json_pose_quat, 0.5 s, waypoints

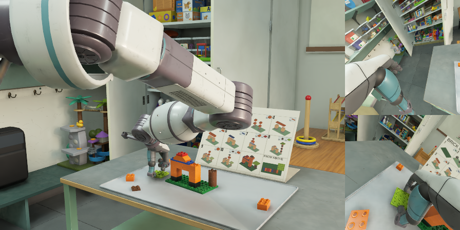R 796 -119 17, 3 0 -100, 96 -27 3, 31, tips 24 23 136, 24 94 138, 9 54 87. L 683 236 465, 0 0 -100, -93 -37 0, 119, tips 22 14 152, 30 -130 154, 6 -130 154. Camera -559 -514 522, 96 23 -18, 24 -97 -1
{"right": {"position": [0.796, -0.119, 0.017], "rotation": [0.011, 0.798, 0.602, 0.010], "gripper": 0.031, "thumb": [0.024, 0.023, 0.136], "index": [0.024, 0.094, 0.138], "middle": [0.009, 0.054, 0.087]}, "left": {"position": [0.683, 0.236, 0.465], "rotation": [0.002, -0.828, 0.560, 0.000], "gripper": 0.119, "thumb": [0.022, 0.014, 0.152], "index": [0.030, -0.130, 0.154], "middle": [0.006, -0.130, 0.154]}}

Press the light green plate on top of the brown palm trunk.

{"right": {"position": [0.790, -0.146, 0.099], "rotation": [0.011, 0.798, 0.602, 0.014], "gripper": 0.016, "thumb": [0.024, 0.032, 0.134], "index": [0.025, 0.085, 0.135], "middle": [0.009, 0.053, 0.080]}, "left": {"position": [0.683, 0.237, 0.465], "rotation": [-0.002, -0.827, 0.563, -0.001]}}
